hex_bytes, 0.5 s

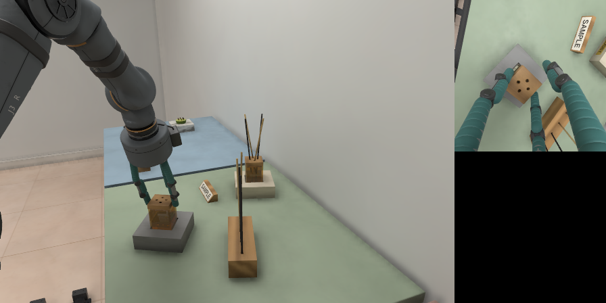R -168 392 734, 6 94 34, 15 -35 93, 64. Camera 505, -1 36 93, 100 3 0

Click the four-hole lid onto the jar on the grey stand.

8038018077FB7FB7FB5E8
